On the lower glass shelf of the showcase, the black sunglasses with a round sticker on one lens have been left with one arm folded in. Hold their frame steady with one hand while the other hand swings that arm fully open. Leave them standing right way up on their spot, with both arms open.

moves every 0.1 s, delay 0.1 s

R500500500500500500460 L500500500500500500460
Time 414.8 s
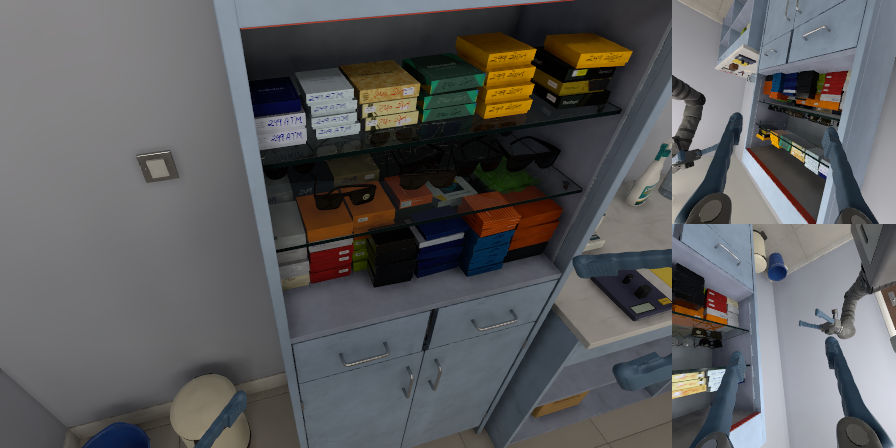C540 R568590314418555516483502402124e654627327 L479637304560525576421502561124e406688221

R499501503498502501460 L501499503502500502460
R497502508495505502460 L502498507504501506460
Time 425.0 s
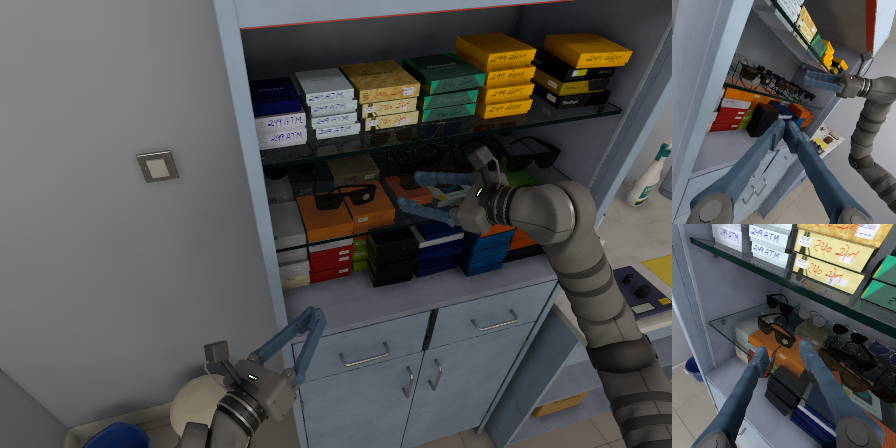C540 R534612403434533567556461574048e623658344 L491634350552501585580466451000e403671242

L517487535490490505500
L519484541488487506500
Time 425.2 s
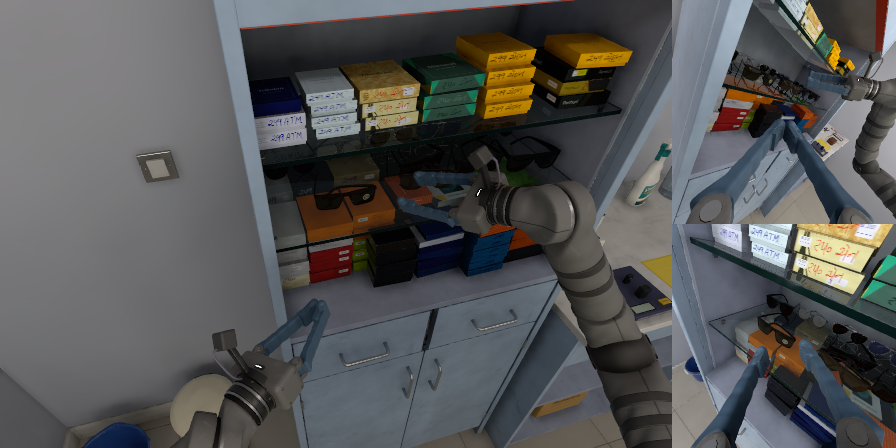C540 R534612403434533567556461574048e623658344 L493633354549505587583465456000e404672249

L517481542487485507500
L514480540486483509500
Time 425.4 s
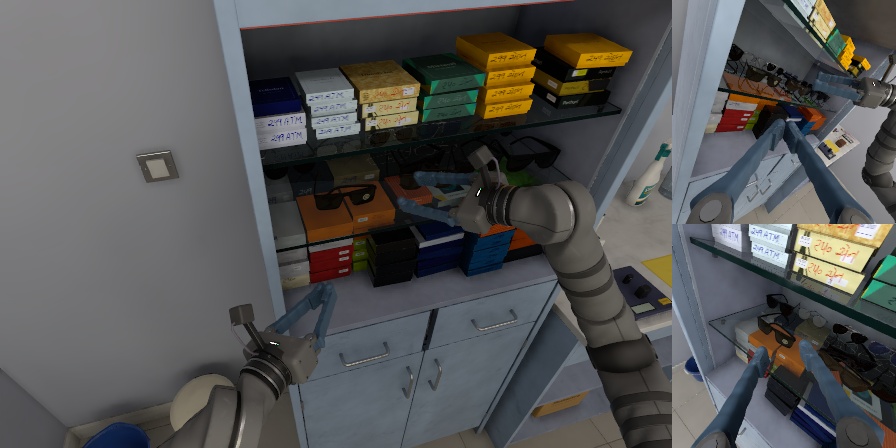C540 R534612403434533567556461574048e623658344 L496630361543513590586465464000e408670262

L510480537487483510500
R498501503 L507480535487484512500
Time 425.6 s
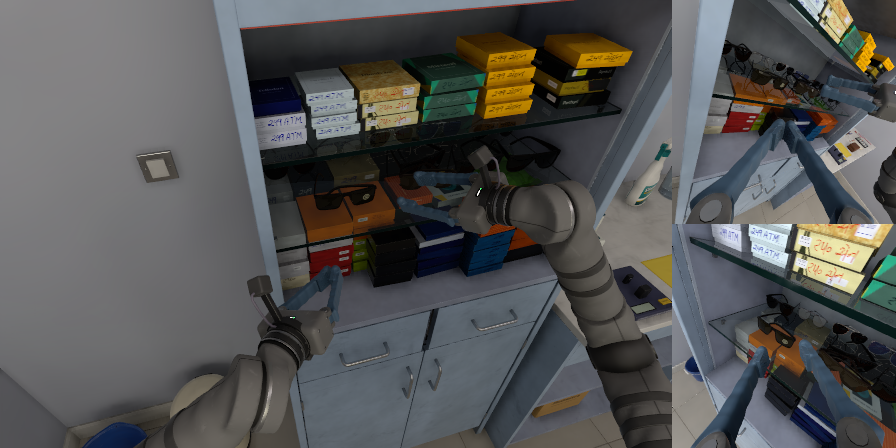C540 R534612403434533567556461574048e623658344 L498627367534521592591467475000e413662274

R494502508 L505480533488485513500
R487503516500501500500 L504480533489487515500e536433525
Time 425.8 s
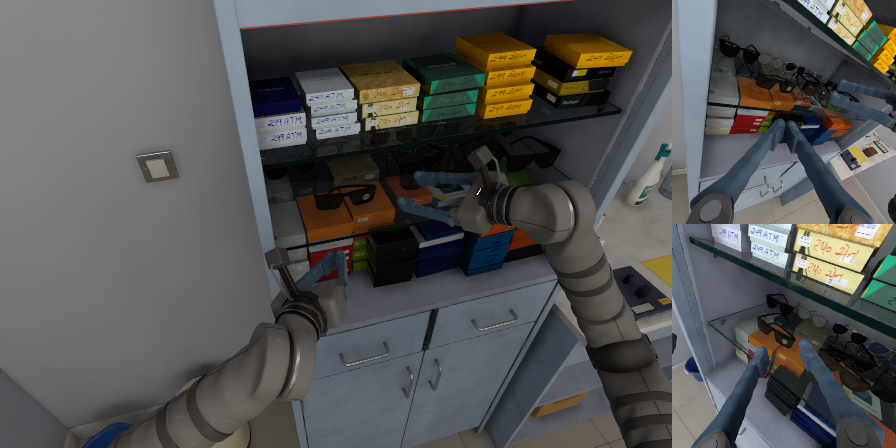C540 R534612403434533567556461574048e623658344 L499624373524530592594471485000e418653282

R480505525 L504481535490490516500e535431515
R475506531499502500500e477494502 L503483539491494517500e534434509
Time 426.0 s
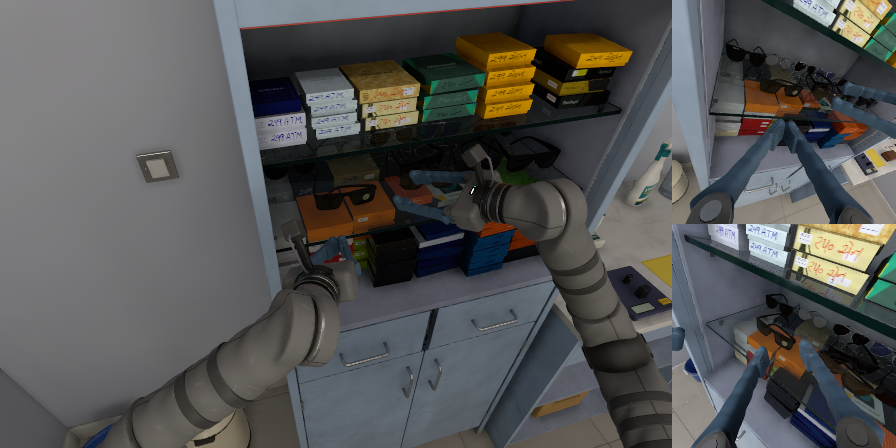C540 R531612406434534567556462574048e621658344 L500621379515537591597478493000e424643287

R472508534499502501500e478490502 L501487544492497517500e534443506
R473507536 L500492550494500514500e533456507
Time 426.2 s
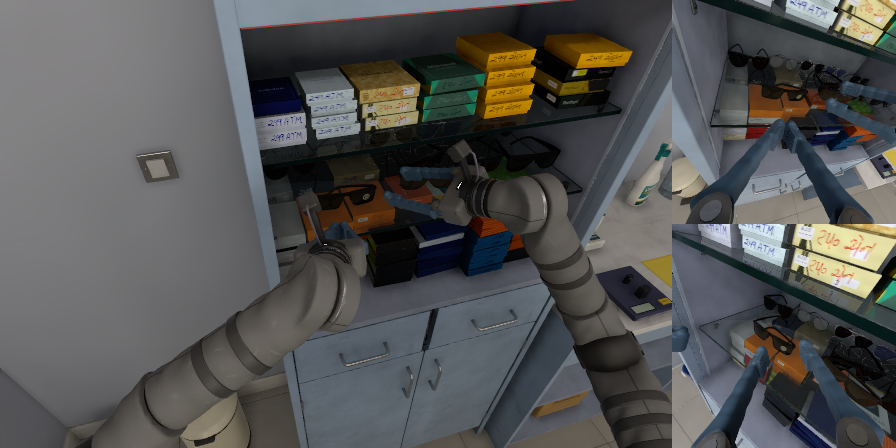C540 R527614411435534568556462573048e617657344 L500618385508544590599487497000e430632289

R473507536500502501500 L499498556496501511500
R472507536500502501500 L497504560498502507500
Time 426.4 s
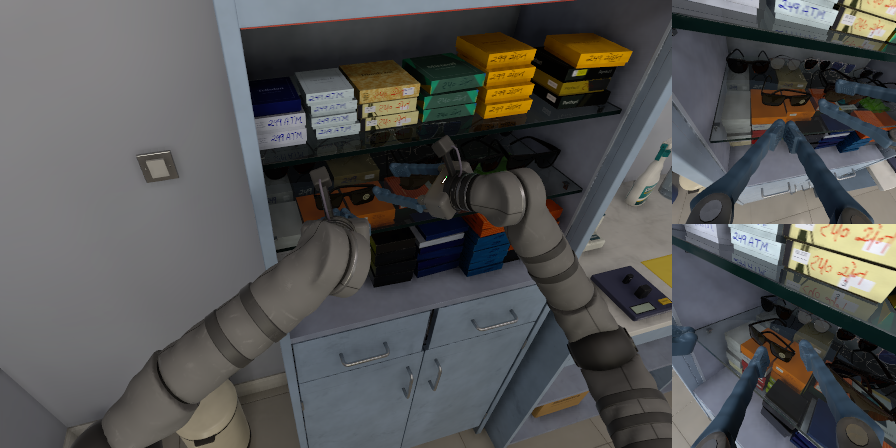C540 R522615417435534568557463573048e614655344 L500617393505548588600495498000e435623291

R472508535500503500500e470487499 L495509564
R474507533500503500500e473484498 L494512562
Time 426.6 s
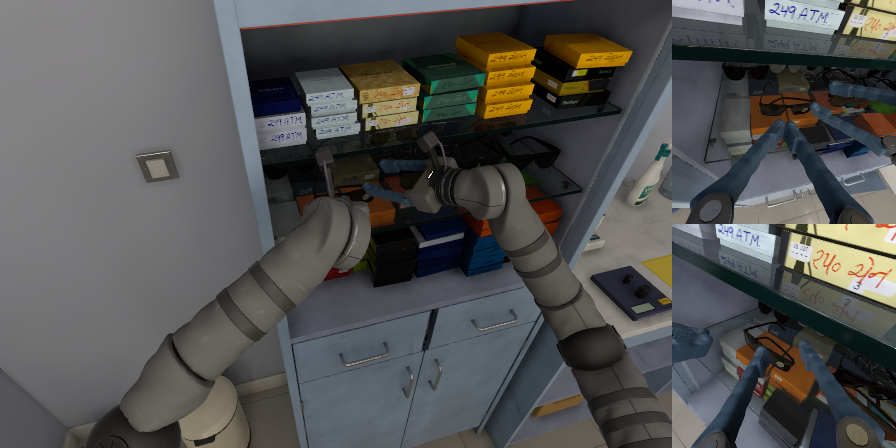C540 R518616422436535568558463573048e608654344 L500617403503550587600499497000e441620294

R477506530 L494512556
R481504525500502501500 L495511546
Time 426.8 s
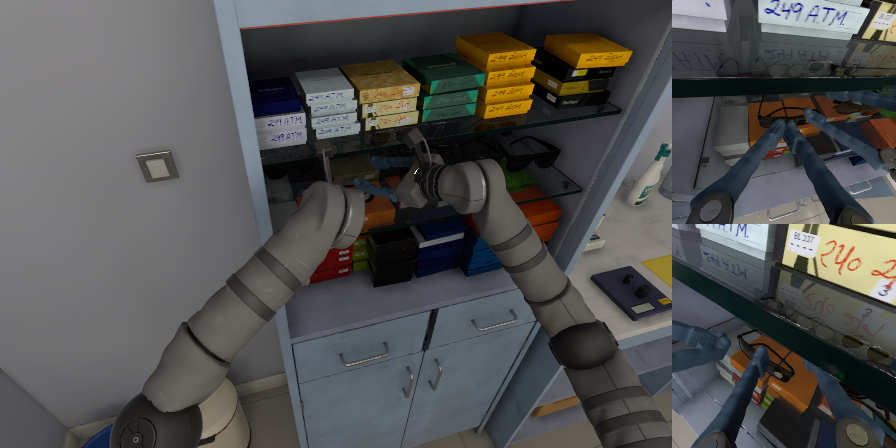C540 R513617428437535569559463572048e604651344 L498619413503550587600500496000e446622298

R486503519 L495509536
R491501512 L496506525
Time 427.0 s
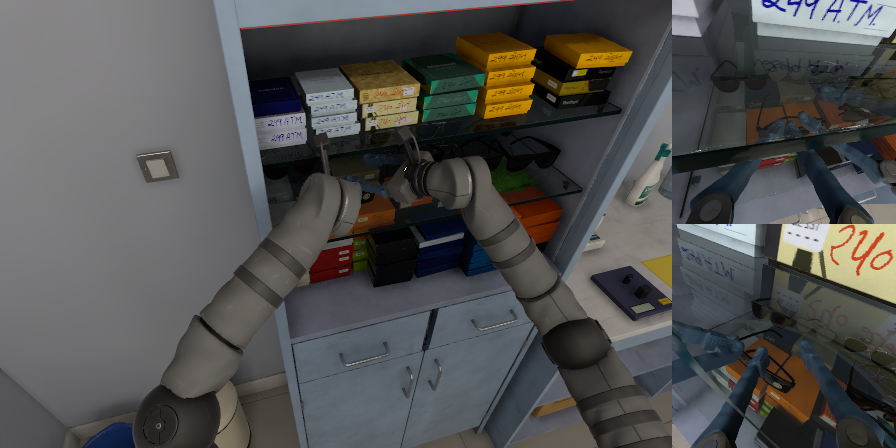C540 R510618432437535570559464572048e599649343 L498621420504550587600500496000e450623302

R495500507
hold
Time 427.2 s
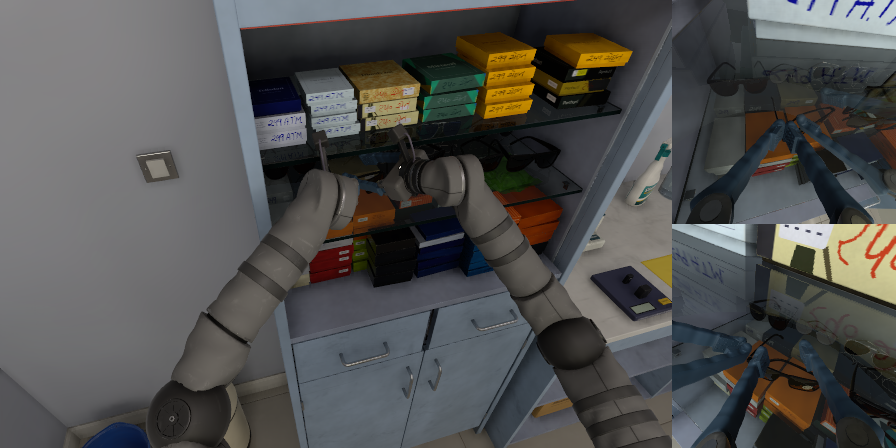C540 R508618434438535570560464571048e597648343 L497621424504550587600500496000e453624304

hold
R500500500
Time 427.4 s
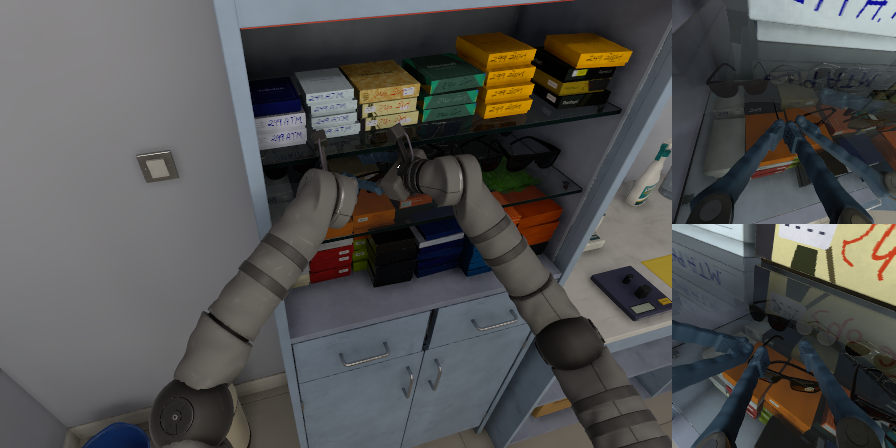C540 R508618434438535570560464571048e596647342 L497622425504549587600500496000e453625304

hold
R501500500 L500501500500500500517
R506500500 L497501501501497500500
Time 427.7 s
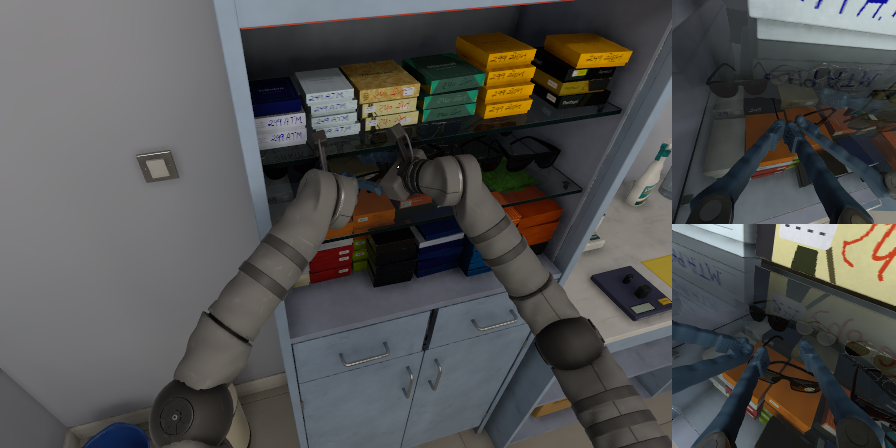C540 R508618434438534570560464571048e596648342 L497622425504549587600499496000e453625304

R512500500 L494500503501494500500e503494499
R520499499 L491500505502490501500e507488498
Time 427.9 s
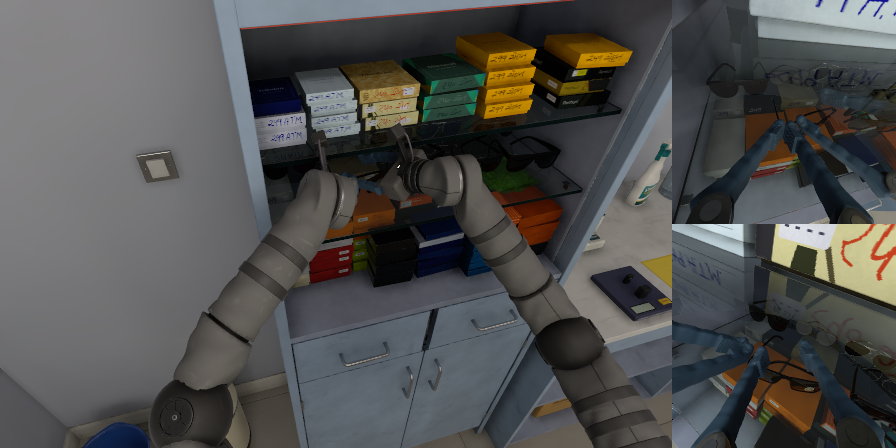C540 R508618434438534570560464571048e596648342 L496622425503549587600499497005e453625304

R525498499 L490500507502486501500e513486499
R526497498 L491500508503484501500e519484501
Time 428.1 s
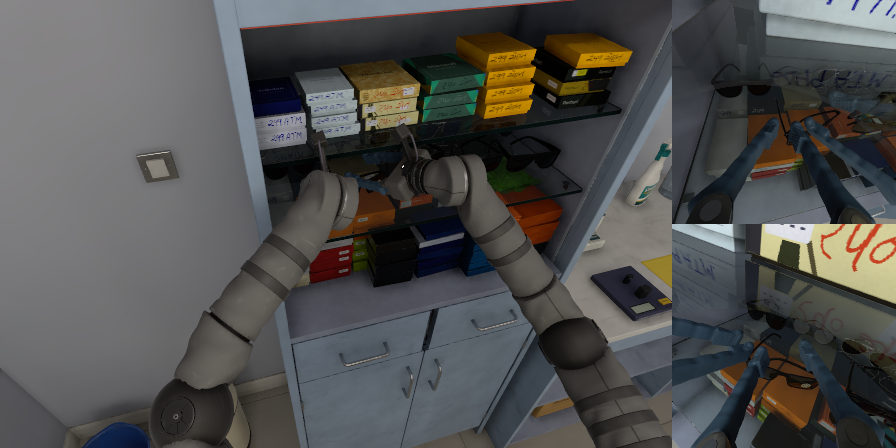C540 R511618434438534570560464571048e598648343 L495622425499548588600500501017e454624304

R524497497 L494500510503482501500e525483502
R520497496 L497500511503482501500e532485505
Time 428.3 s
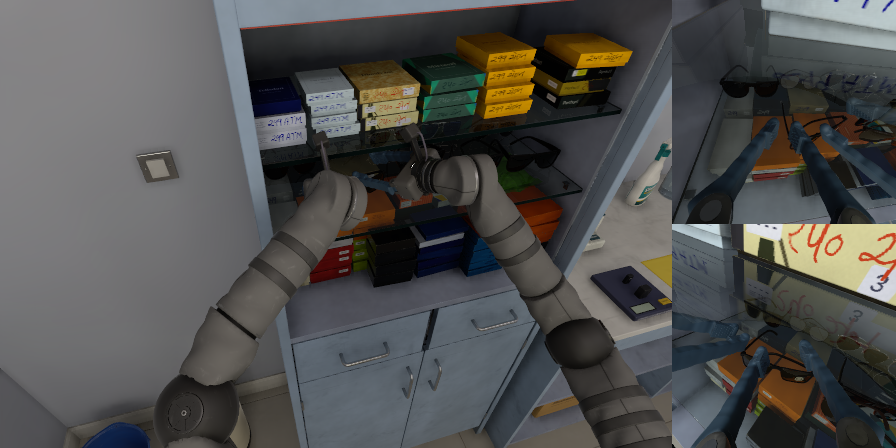C540 R515618434438534570560464571048e602649343 L494622427491547588600500510017e456621304

R517498495 L501500511503482501500e538488508
R513498494 L506500512503482501500e545490509
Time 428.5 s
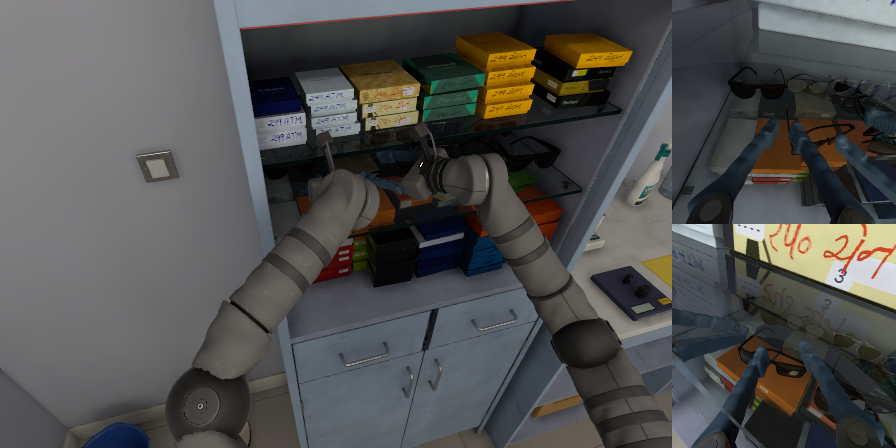C540 R519617433438534570560464571048e605650344 L493622428482545587598500520017e461619305

R508498493 L508501513504483501500e550492509
L506504513503488501500
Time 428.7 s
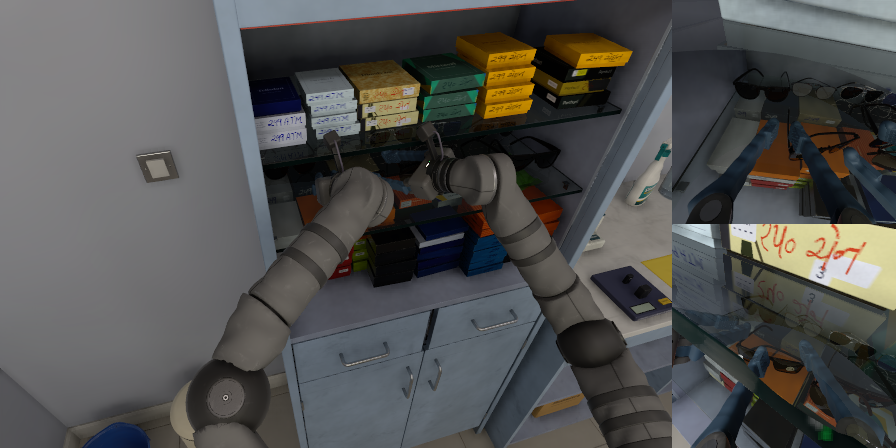C540 R521617433438534570560464571048e607651344 L493622430476544586596500527017e468617307

R502499497 L502509512
L497513510
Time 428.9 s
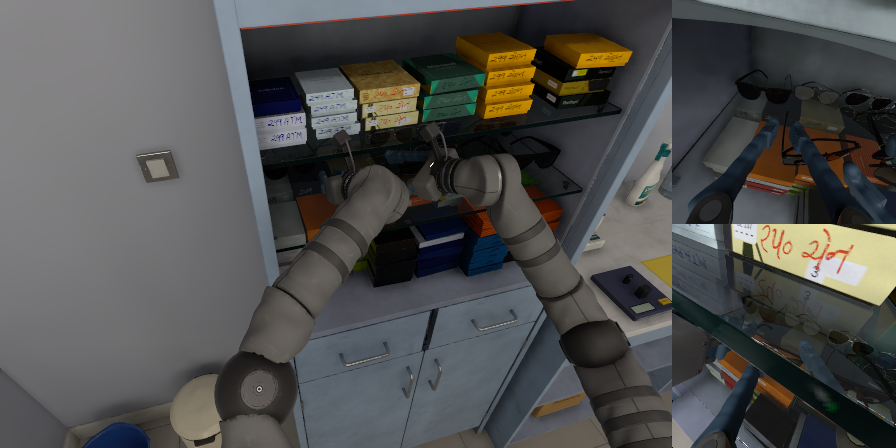C540 R523617431438534570560464571048e608651344 L495622433466542584593500537017e476616308

L497513507500499500483
L499509504
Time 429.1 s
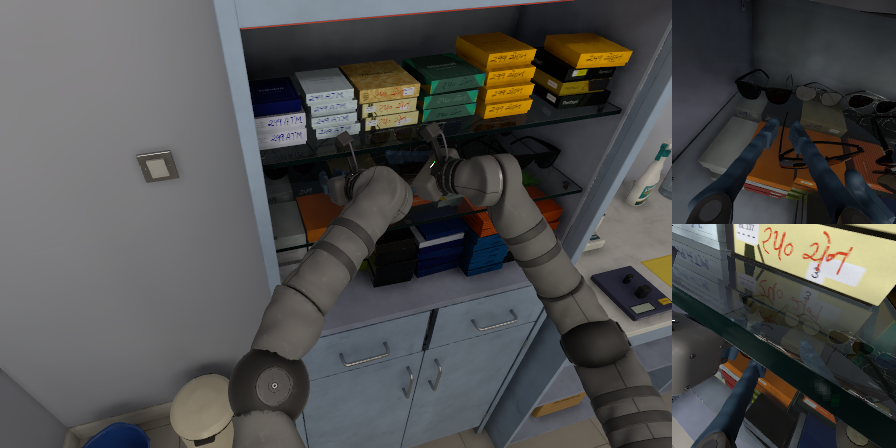C540 R522617431438534570560464571048e609651344 L494625434464542584592500539017e478617309

hold
L500503501
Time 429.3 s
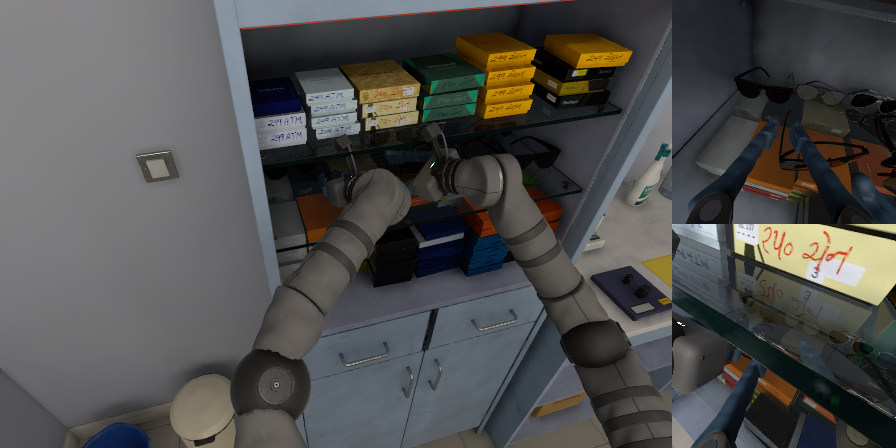C540 R523617431438534570560464571048e609651344 L494626435464542583592500540012e478618310

hold
hold
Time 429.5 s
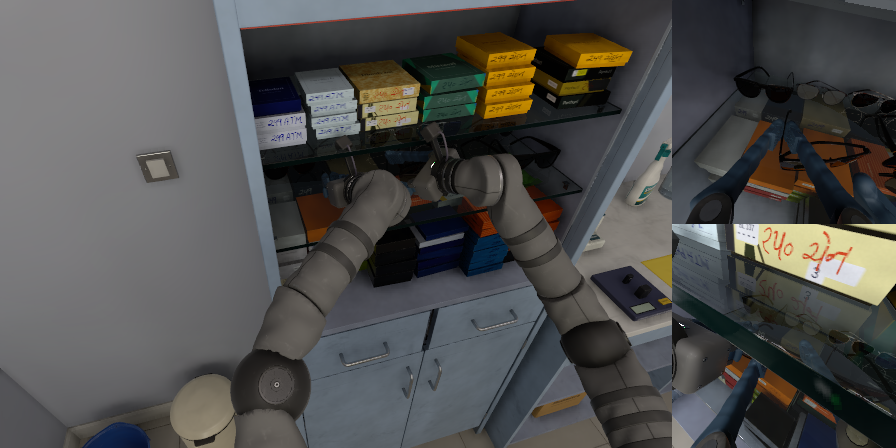C540 R523617431438534570560464571048e609651344 L494626435464542583592500540002e478618310

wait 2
R500500501500500500496 L500499500
R499500501 L500497500500501500500
L498496500500502500500
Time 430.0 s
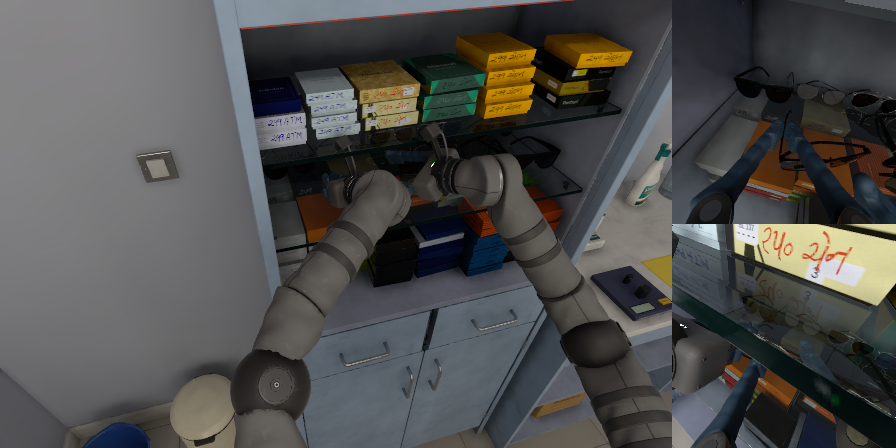C540 R523617431438534570560464571048e609651344 L494626435464542583592500540002e478618310

L496495498500504500500
L492497497500507500500
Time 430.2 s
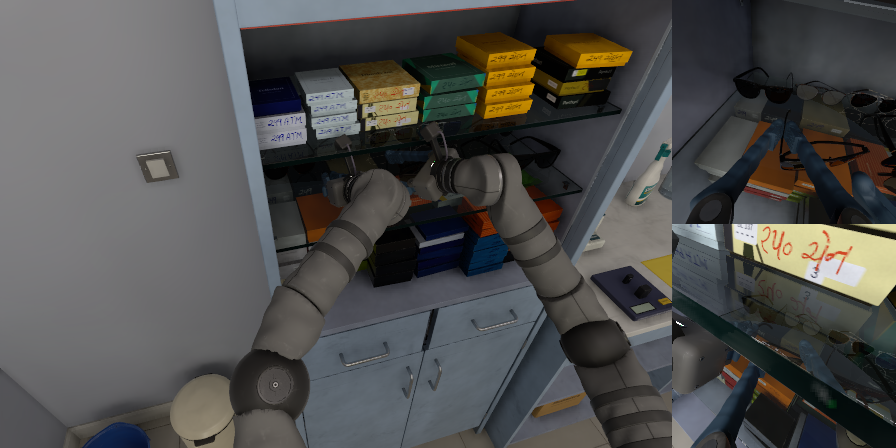C540 R522617431438534570560464571048e608651344 L494626435465542584592500538002e478618310

L489498496500510500500
L487499495500513500500
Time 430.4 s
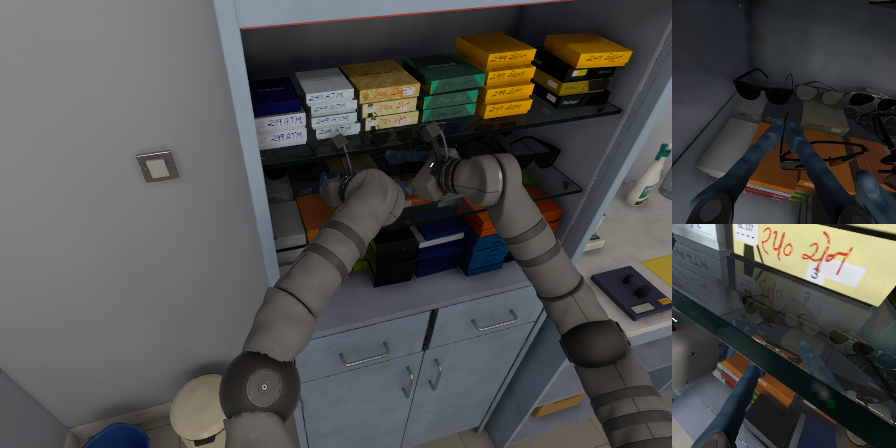C540 R522617431438534570560464571044e608651344 L493625435468542585594500535002e475618309

L486500493500515499500
L486500493500515499500
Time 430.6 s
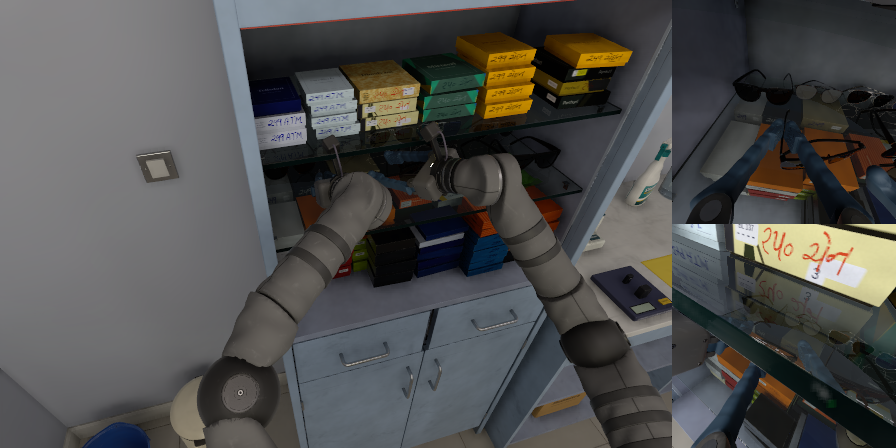C540 R522617431438534570560464571044e608651344 L491625434472542587595500530002e468618307

L487500493500514499500
L490501495500511500500
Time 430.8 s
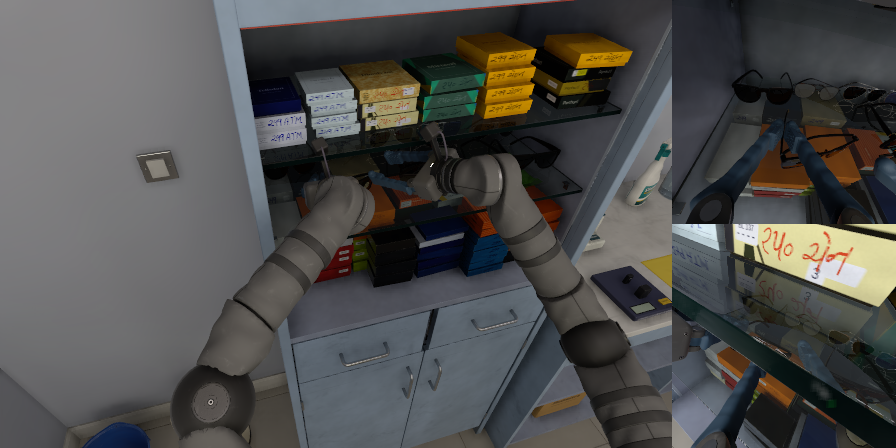C540 R522617431438534570560464571044e608651344 L488625432482542589598500520002e461619305

L493502496500508500500
L496504498500505500500
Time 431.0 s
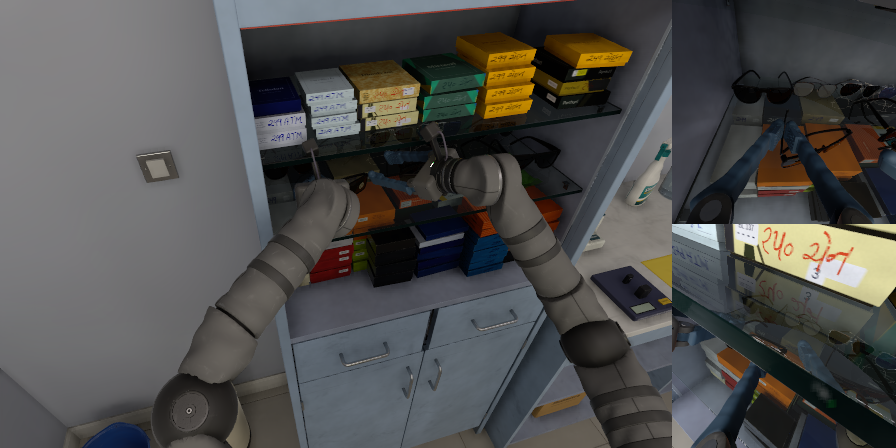C540 R522617431438534570560464571044e608651344 L486625432488542590599500514002e456621303

L498505499
L500505500
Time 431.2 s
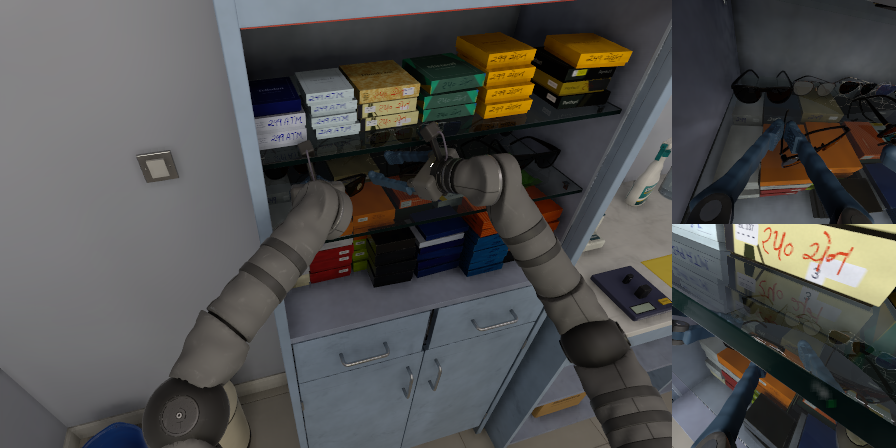C540 R522617431438534570560464571044e608651344 L486626431490542590599500511002e453621302

L500504500500500500511
L500503500
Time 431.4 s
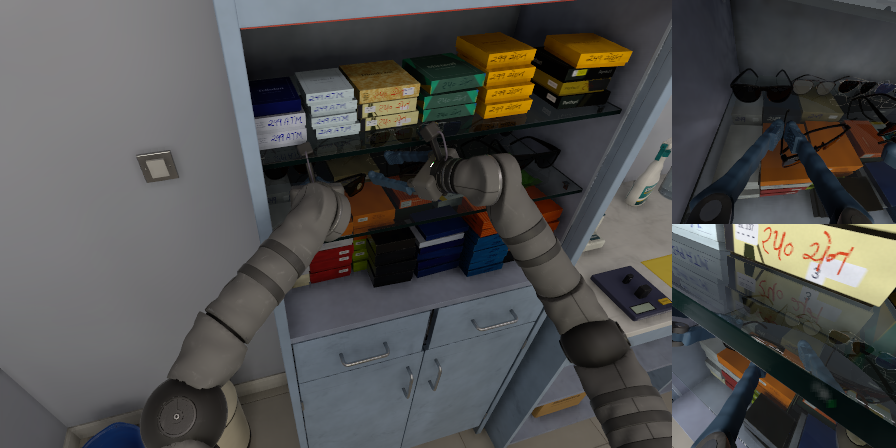C540 R522617431438534570560464571044e608651344 L486626431490541591599500511002e452622302

hold
hold
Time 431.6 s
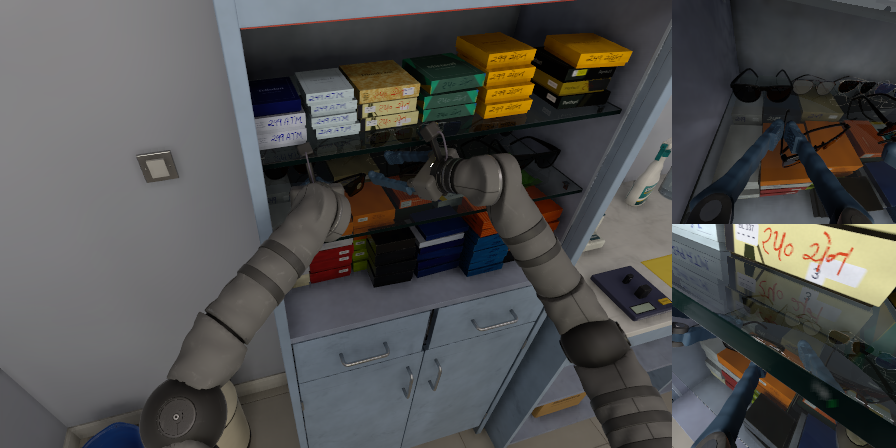C540 R522617431438534570560464571044e608651344 L486626431490541591599500511002e452622302

hold
hold
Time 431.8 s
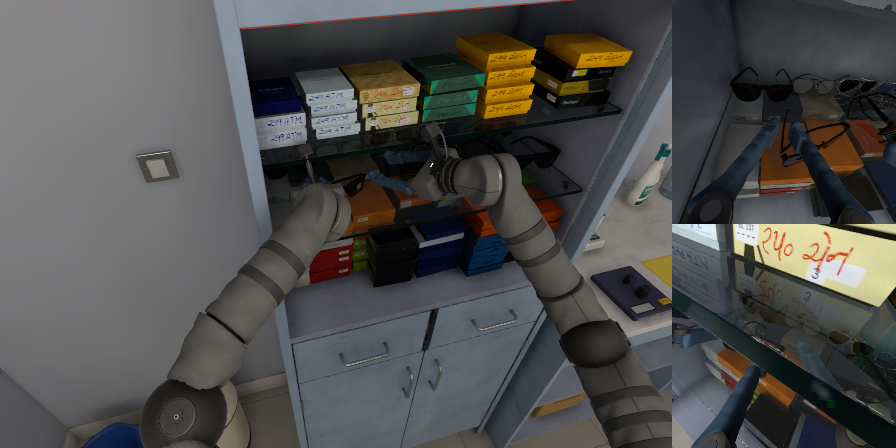C540 R522617431438534570560464571044e608651344 L486627431490542590599500511017e452622302

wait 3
L500496499
L500493497
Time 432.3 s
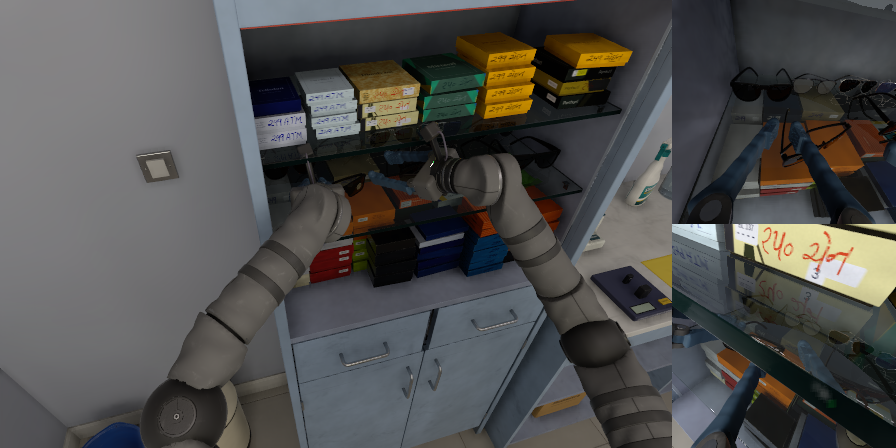C540 R522617431438534570560464571044e608651344 L486627431490542590599500511017e452622302

L500488493
R498500500 L502486489499501500483
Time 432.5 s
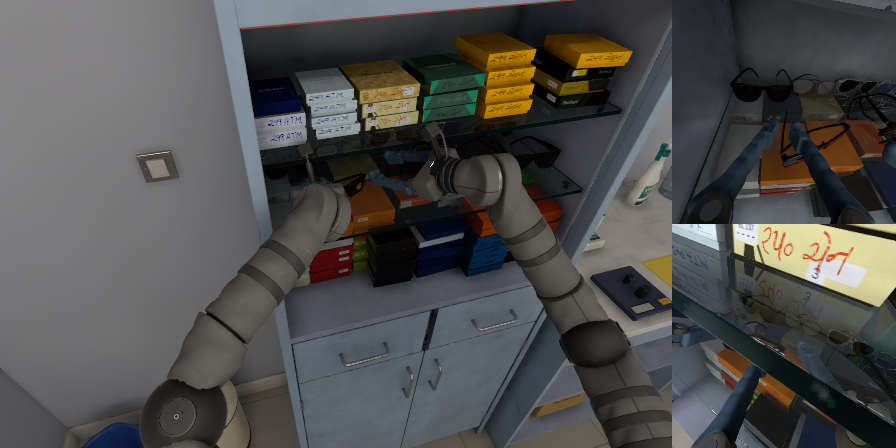C540 R522617431438534570560464571044e608651344 L486626431490542590599500511017e452622302

R486502502 L511488487497505500500
R473504505 L522492487495508500500
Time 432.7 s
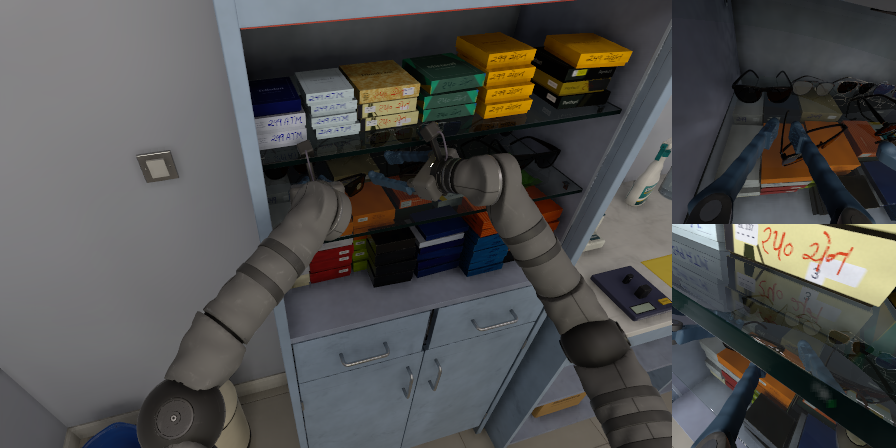C540 R522617431438534570560464571044e608651344 L486624429490542590599500511017e452621301

R465505507 L528497488493510500500
R466505507 L527500490493510500500
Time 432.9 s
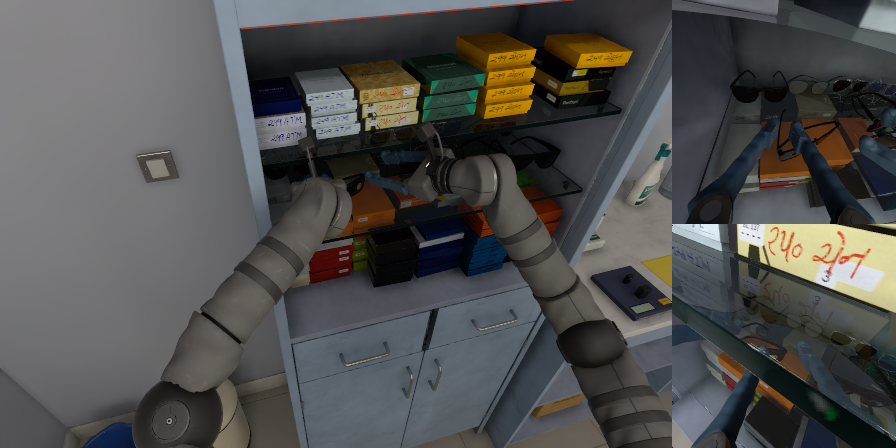C540 R519617432437534570560464571044e606650344 L489622427494544590600500507014e452619301

R473504505500501500500 L521500492495509500500
R480503503 L515500494496506499500
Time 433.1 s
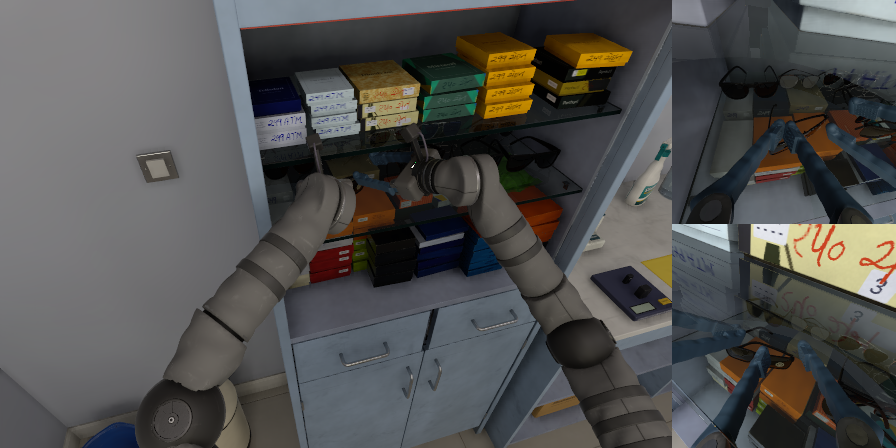C540 R514618433437535570560464572044e600649343 L492622426497546589600500503000e453618301

R487502502 L509500496498504499500
hold
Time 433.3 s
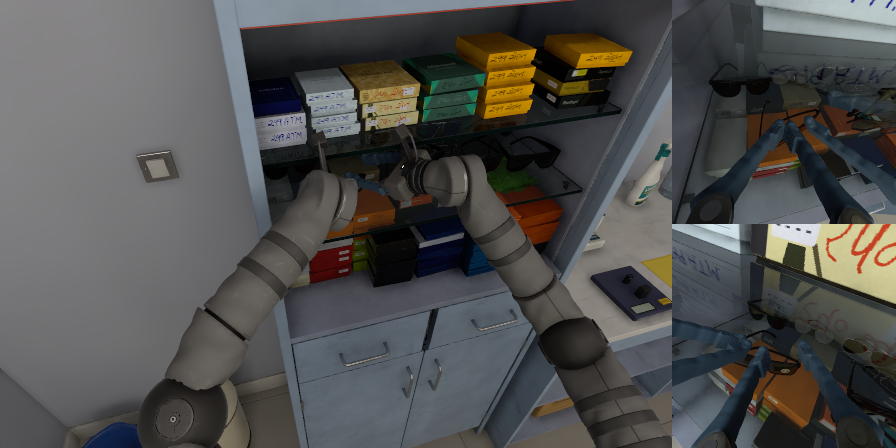C540 R509618433438535570560464571044e597648343 L496622425503549587600500497000e453618301

hold
hold
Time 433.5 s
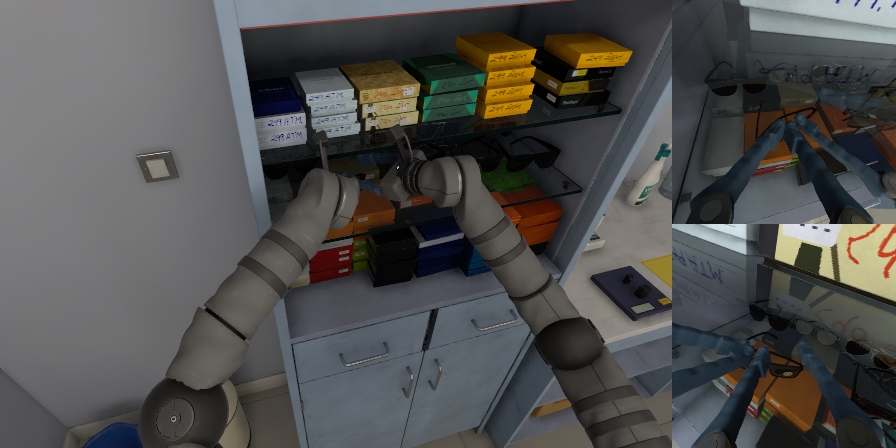C540 R508619434438535570560464571044e596648342 L497622424504550586600499496000e454618301

hold
R507500506501501500500 L493500503501497500517
